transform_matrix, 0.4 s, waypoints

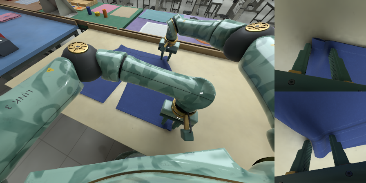R 707 -250 16, 13 -6 -99, 49 87 1, 34. L 279 -151 15, -14 8 -99, 49 87 1, 35. Base. Head -6 57. Camera 197 -7 421, 54 -5 -84, -10 -99 0
right matrix: -0.863 0.488 0.129 0.707 0.485 0.873 -0.057 -0.250 -0.141 0.013 -0.990 0.016; gripper: 0.034
left matrix: -0.861 0.490 -0.138 0.279 0.483 0.872 0.084 -0.151 0.161 0.005 -0.987 0.015; gripper: 0.035
base: 0.000 0.000 0.000
head: -0.101 0.999

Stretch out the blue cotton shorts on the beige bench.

right matrix: -0.864 0.489 0.121 0.709 0.485 0.872 -0.063 -0.246 -0.136 0.005 -0.991 0.012; gripper: 0.024
left matrix: -0.864 0.483 -0.142 0.281 0.476 0.876 0.078 -0.146 0.162 0.000 -0.987 0.013; gripper: 0.024
